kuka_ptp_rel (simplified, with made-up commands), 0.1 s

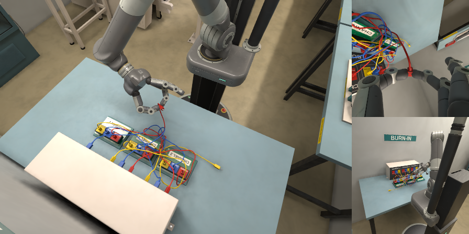R joints 23 26 -22 120 -93 -106 -2, 441 -78 208, 18 84 -51, -80 43 42, 7, tips 0 -17 157, 30 95 176, 0 13 160, -30 95 176. Torso joints 774. Base. Camera 778 135 839, -44 -20 -87, -43 90 1

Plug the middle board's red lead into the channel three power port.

PTP_REL {A1 1.90, A2 1.55, A3 0.88, A4 -2.46, A5 2.34, A6 -2.03, A7 5.02}
GRIP(0.0)
